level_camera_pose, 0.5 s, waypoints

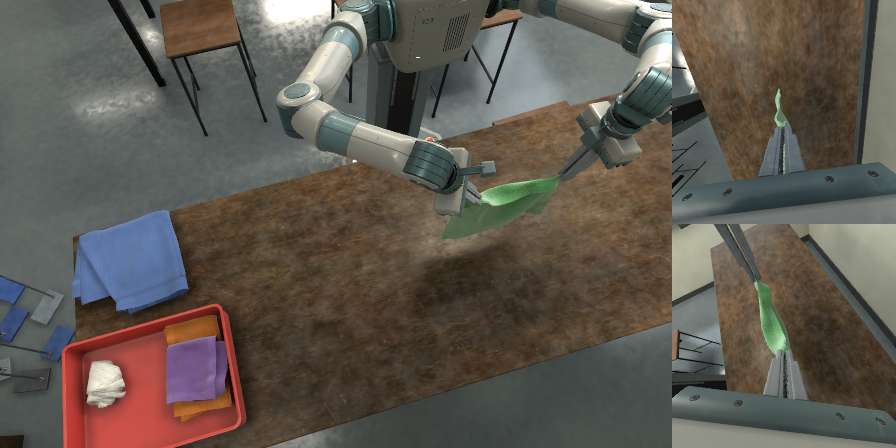R 277 878 443, 54 83 15, -19 29 -94, 3. L 493 876 503, -13 99 -4, 27 0 -96, 4. Base. Camera 1238, -4 91 40, 100 4 0
R569720361554583515481529406003 L623719376487599496527500404004 B500500500

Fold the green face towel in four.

R569720361554583515481530406002 L623719376487599496527500404002
